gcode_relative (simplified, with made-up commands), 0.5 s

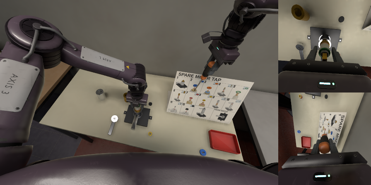R 500 -324 383, 0 0 -100, 100 2 0, 29. L 438 8 139, 0 0 -100, -21 -98 0, 49. Base. Head 0 55. Camera 129 -3 734, 57 0 -82, 0 -100 0

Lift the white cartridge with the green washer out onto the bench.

T1 G91 G1 X0.0 Y0.0 Z0.0 A0.0 B0.0 C0.0 S0.0
T2 G91 G1 X0.4 Y0.2 Z-0.3 A-0.4 B0.3 C0.0 S24.6
